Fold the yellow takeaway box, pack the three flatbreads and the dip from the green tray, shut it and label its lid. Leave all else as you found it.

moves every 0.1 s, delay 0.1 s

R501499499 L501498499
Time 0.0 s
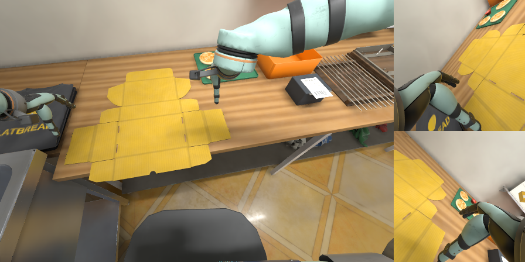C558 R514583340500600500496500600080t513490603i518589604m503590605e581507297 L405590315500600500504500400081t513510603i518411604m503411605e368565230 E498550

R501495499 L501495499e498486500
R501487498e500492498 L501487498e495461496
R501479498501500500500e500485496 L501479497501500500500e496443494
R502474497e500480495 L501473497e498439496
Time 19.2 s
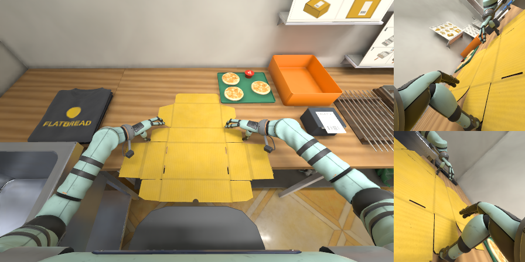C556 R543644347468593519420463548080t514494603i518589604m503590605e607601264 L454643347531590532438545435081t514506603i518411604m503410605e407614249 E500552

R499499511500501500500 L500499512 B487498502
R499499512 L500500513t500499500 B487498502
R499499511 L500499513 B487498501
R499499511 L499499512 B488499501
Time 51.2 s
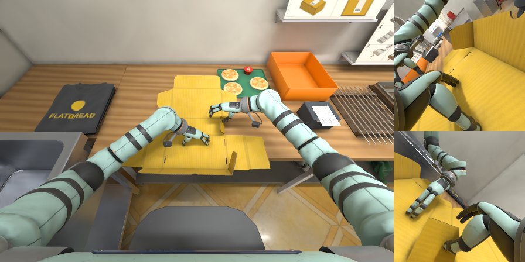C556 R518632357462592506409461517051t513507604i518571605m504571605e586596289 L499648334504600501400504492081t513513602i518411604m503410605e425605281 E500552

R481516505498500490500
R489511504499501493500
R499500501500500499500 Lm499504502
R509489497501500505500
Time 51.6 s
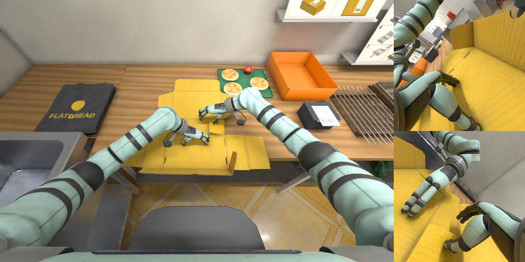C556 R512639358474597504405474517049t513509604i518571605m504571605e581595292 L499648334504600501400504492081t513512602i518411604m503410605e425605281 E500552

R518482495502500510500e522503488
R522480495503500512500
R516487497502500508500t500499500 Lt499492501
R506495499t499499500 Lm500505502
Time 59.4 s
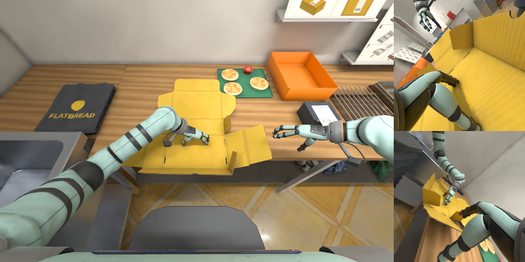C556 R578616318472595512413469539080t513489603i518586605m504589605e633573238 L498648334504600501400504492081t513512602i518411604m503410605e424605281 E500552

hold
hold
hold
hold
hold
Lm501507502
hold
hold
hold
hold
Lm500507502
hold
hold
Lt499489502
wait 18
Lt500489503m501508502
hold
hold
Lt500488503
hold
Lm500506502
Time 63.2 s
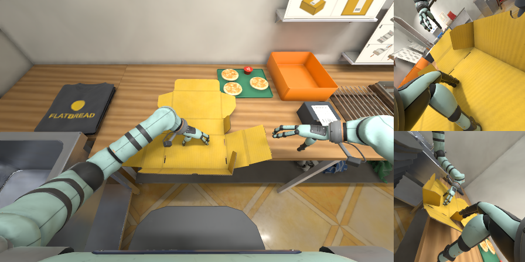C556 R578616318472595512413469539080t513489603i518588605m504589605e633573238 L499648334504600501400504492081t513512602i518411604m503411606e424605281 E500552

hold
hold
hold
Lt500489502
hold
Lt500490502m501506501
hold
Lt500491501
hold
Lt499491501
Lt499492501
Lm500507502
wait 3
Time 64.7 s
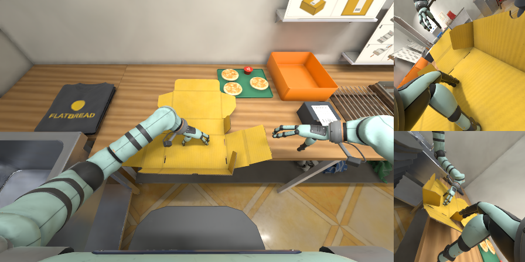C556 R578616318472595512413469539080t513489603i518588605m504589605e633573238 L498648334504600501400504492081t513512602i518411604m503410605e424605281 E500552

hold
R490496505498491493500 Lt499491502
R480492508496484487500
R471492507496485487500 Lt500491502
R462495504498489489500
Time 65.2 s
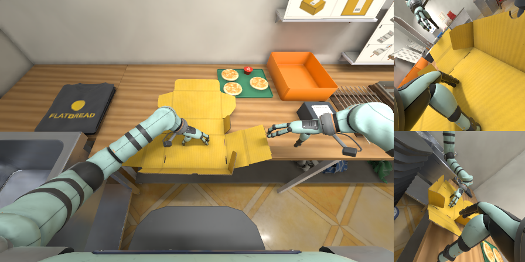C556 R571614319484599505404484524080t513489603i518588605m504589605e632570250 L498648334504600501400504492081t513513602i518411604m503411605e424605281 E500552

R454498501501493492500 Lt500490502
R450500499502496495500
R448501498502498496500
R447501498503498496500
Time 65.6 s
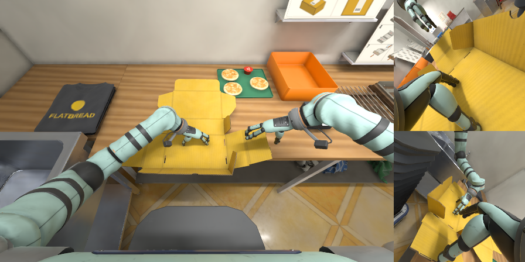C556 R550614319494600506402494517080t513489603i518588605m504589605e626574264 L498648334504600501400504492081t513512602i518411604m503410605e424605281 E500552

R447501498503498496500 Lt500490502
R448503499503498496500
R450508501504497497500e467523530
R452513503504497498500e464526524
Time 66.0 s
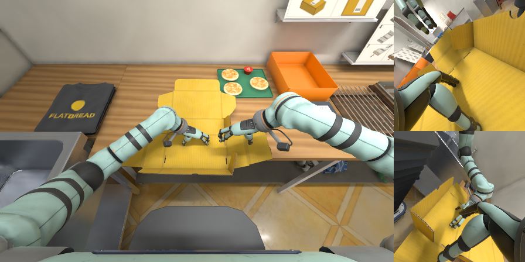C556 R528617318501599511401499513080t513489603i518588605m504589605e614581279 L499648334504600501400504492081t513512602i518411604m504410605e425605281 E500552

R456520504505498499500e464528517 Lt500489502m500507501
R459526506506498500500
R467533507505498501500
R476538506504497502500
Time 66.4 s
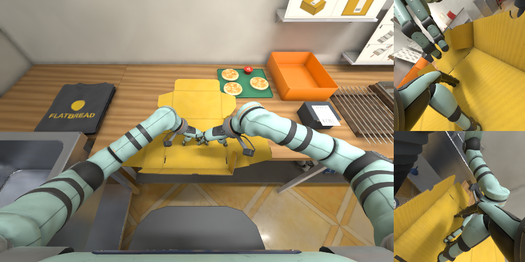C556 R511628321502598518400500509080t513489603i518588605m504589605e599593284 L499648334504600501400504492081t513512602i518411604m504410605e425605281 E500552

R486540505503497502500
R494539504502498502500
R498533502501499502500 Lm500508502
R500527500500500502500 L498508499
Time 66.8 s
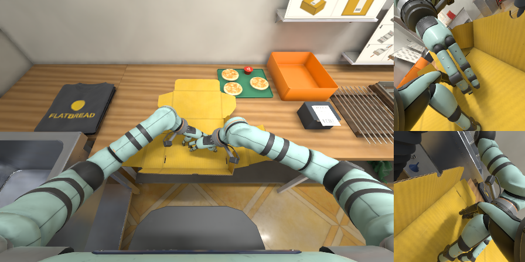C556 R506644323498598521400497506080t513489603i518588605m504589605e594601280 L499648334503600501400503492081t513512602i518411604m504410605e425605281 E500552

R501520500 L494498500
R500514500 L487485501t500489503
R502512500 L477474499t500495502m500504501
Rt501504501 L467469496t500504500m500496499
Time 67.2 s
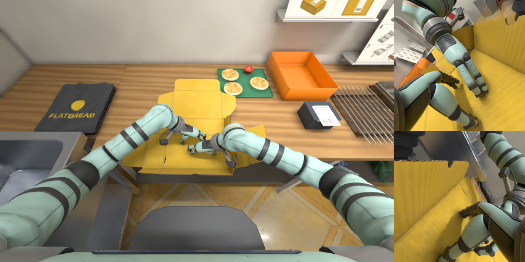C556 R506648322498598521400497506080t511486602i518588605m503589605e593603278 L493642333504600501400504492075t513502604i518411604m504417607e419603281 E500552

R503511500500500501500t502505502m500501501 L458469495t500507499m500494499
Ri500502499 L452470492499500499500t500507499m500494499
Rt503506502 L451475486500498497500t500505499
Rt504506502i501503499 L454482479501495494500e459497462
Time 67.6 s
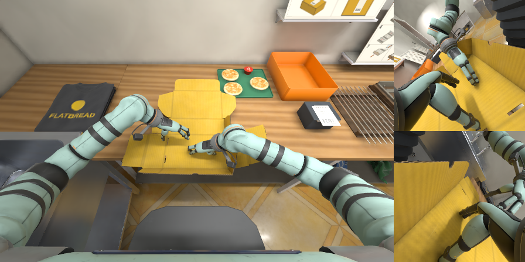C556 R506648322498598521400496506080t511486602i517587605m503589605e593603278 L473630329507600502401507490081t513510603i518411604m504411606e401598274 E500552

Rt504507503 L458493469503491490500e463507441
Rt504508503 L462503459504487486500e469513421
Rt504508503 L465510453505484484500e480514405
Rt505509503 L467514450506483482500e494512396
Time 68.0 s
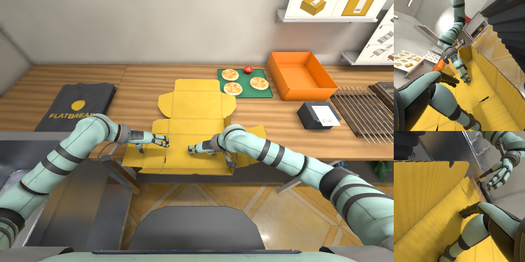C556 R506649323498598521400496506080t511487602i518590604m503589605e593603278 L457630312525596512407527473081t513510603i518411604m504411606e388602242 E500552

Rm501501501 L468515449506482482500e509506394
Rt506509503 L469516450506482482500e524501400
Rt506510503 L472520456506484484500e536499416
Rt507510503 L478526463505486487500
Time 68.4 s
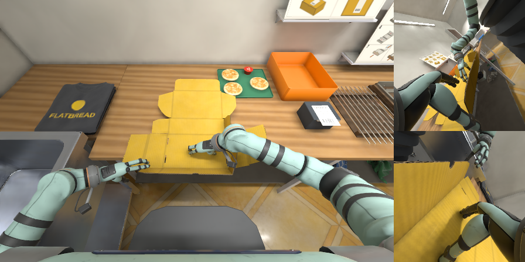C556 R506648323498598522400497506080t511487602i518591604m503590605e593603279 L444637291544585530428553456081t513510603i518411604m504411606e398604200 E500552

Rt507511503i500499500 L490535477503491492500
L501541492501495496500
Rt508511503 L510538507500498498500
L515530515
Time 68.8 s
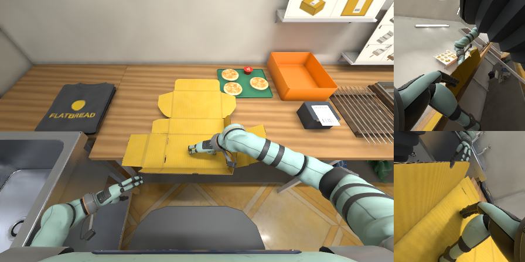C556 R506648323498598522400497506080t511487602i518590604m503590605e593603279 L444653286548579537437561452081t513510603i518411604m504411606e411609194 E500552

Rt509512504i500499501m502500500 L511516512
Rt509513504
R502511501 L501499502
Ri500498501
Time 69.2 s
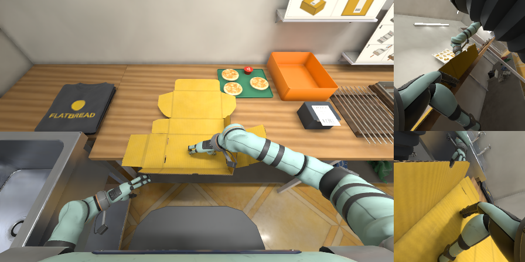C556 R506648323498598522400497506080t512488603i518590604m503590605e593603279 L446657289548579537437561452081t513510603i518411604m504411606e413612197 E500552

Rt509513504
Rt509514504
L500500502
Rt509514504m501499501 L499501503
Ri500498501
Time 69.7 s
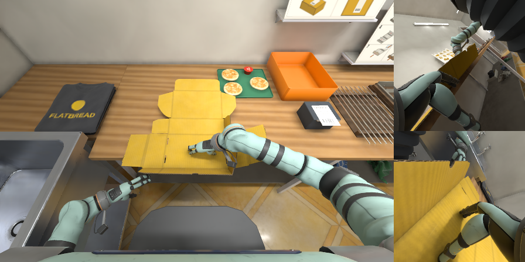C556 R506648323498598522400497506080t512488603i518590604m504591605e593603279 L446658289548580537437561452081t513510603i518411604m504411606e413612197 E500552

hold
hold
Rt510515504 L501489513497504504500
Ri500497501m501498501 L502479525495509509500
L500475530492515513500
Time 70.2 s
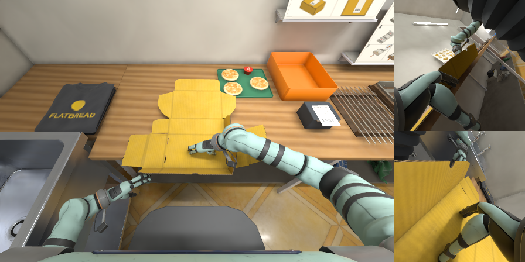C556 R506648323498598522400497506080t512489603i518590604m503591605e593603279 L446655293546583533432556453081t513510603i518411604m504411606e406611204 E500552

L499473530491519517500
L502473530491521520500m500499499
Rt510516504 L508474530492521521500e470478575
Rm501497501 L515476527494519521500m499497499e485480574
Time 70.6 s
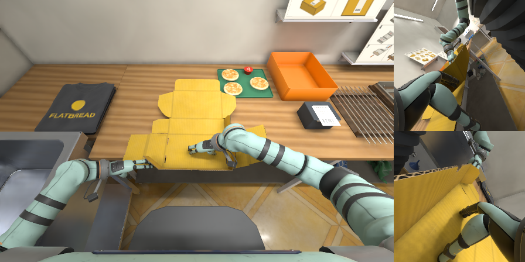C556 R506648323498598522400497506080t512488603i518589604m504590605e593603279 L447644304528595510409530470081t513510603i518411604m504412606e387602232 E500552

L522478522495517520500e496482570
Rt510517504 L528482513496512517500e505488557
L532487505498507513500m499497499e511495541
Rm500497501 L532493494499504508500
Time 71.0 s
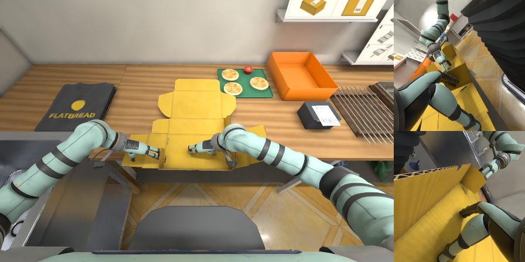C556 R506648323498598522400497505080t513488603i518589604m504590605e593602278 L455637311501600500401501490081t513510603i518412605m503410605e388597257 E500552

Rt509518504i499498500 L530498487500501504500m501500500
L523502485500500502500m501501500
L513503488i500497499
Rt510519504 L502497498500500498500
